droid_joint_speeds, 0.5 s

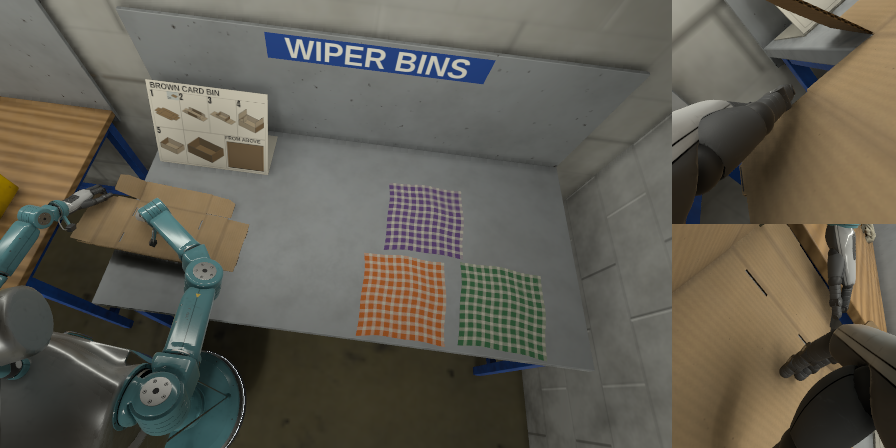R joints 75 -5 -79 55 66 -51 -29, 567 120 842, 24 -10 -97, 16 99 -6, 96, tips 15 -13 123, 21 96 126, 4 106 125. L joints 29 41 -16 78 51 -42 -3, 597 389 786, 20 -12 -97, -97 7 -21, 0, tips 64 -96 80, 24 -81 104, 5 -84 111. Torso joints 280. Base. Camera 140 -542 1978, 44 5 -90, 21 -98 5

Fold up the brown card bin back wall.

[0.00, 0.00, 0.00, 0.01, 0.00, 0.00, 0.00, 0.00, 0.000, 0.000, 0.000, 0.000, 0.000, 0.000, 0.000, 0.000, 0.000, -0.37, 0.10, 0.18, 0.39, -0.22, -0.01, 0.34, 1.00, 0.000, 0.000, 0.000, -0.002, 0.001, 0.002, 0.000, 0.000, 0.000, 0.000, 0.000, 0.000, 0.000]
